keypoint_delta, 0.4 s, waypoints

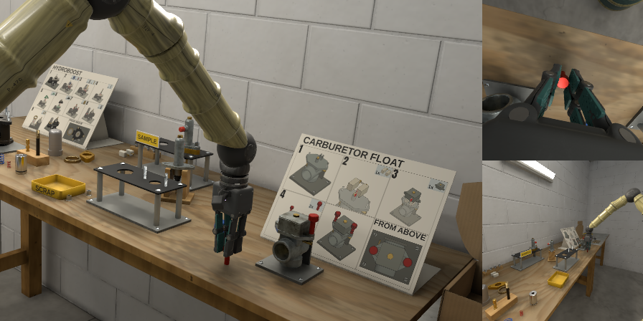R 21 540 1203, 1 100 1, -74 0 67, 17. Base. Camera 595, 3 27 96, 100 -9 0

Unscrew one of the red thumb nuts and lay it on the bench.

R501507500493500505506500494 B500500500
